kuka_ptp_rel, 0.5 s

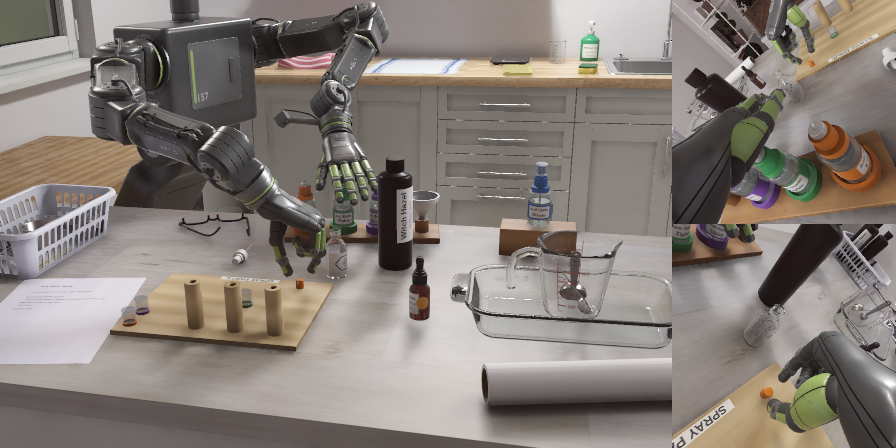R joints 83 45 -88 39 122 -65 -63, 625 -392 46, -1 1 -100, 67 75 0, 11, tips 14 28 125, 15 65 125, 7 44 74, -10 40 66, -21 39 59. L joints 102 4 -117 87 56 -31 65, 527 -140 63, 15 -11 -98, -68 71 -18, 29, tips 56 -104 74, 27 -143 97, 5 -153 102, -17 -145 97, -40 -122 85. Torso joints 423. Base. Camera 1344 -1300 512, -55 77 -32, 82 57 -3

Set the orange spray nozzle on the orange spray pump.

R: PTP_REL {A1 -2.33, A2 -0.12, A3 0.76, A4 0.20, A5 -0.14, A6 1.75, A7 -0.90}
R: GRIP(11.2)
L: GRIP(29.5)
